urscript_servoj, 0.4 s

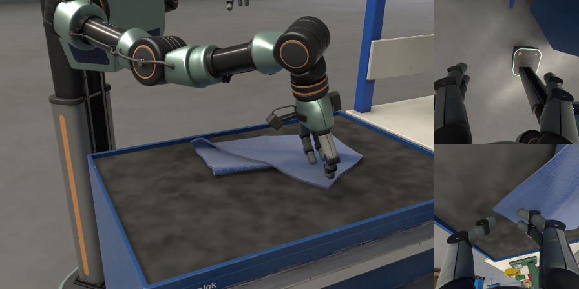R joints 71 18 35 -157 99 48, 712 -368 1006, 18 24 -95, -52 85 11, 36, tips 0 -27 146, 12 26 147, -12 26 147. L joints 19 144 128 -34 78 -69, 314 326 1220, 0 0 -100, 0 -100 0, 126, tips 0 75 145, 12 -74 147, -12 -74 147. Torso joints 692. Camera 785 -1105 1350, -33 86 -39, 94 35 -1
servoj([1.2339, 0.3171, 0.6158, -2.7468, 1.7347, 0.8343]) # right
rq_move(182) # right
set_thumb([0.000, -0.027, 0.146]) # right
set_index([0.012, 0.026, 0.147]) # right
set_middle([-0.012, 0.026, 0.147]) # right
servoj([0.3359, 2.5190, 2.2285, -0.5982, 1.3606, -1.1981]) # left
rq_move(0) # left
set_thumb([0.000, 0.075, 0.145]) # left
set_index([0.012, -0.074, 0.147]) # left
set_middle([-0.012, -0.074, 0.147]) # left
set_torso([0.692])

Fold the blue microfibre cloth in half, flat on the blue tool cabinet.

servoj([1.1911, 0.3149, 0.6103, -2.7382, 1.6883, 0.8247]) # right
rq_move(183) # right
set_thumb([0.000, -0.027, 0.145]) # right
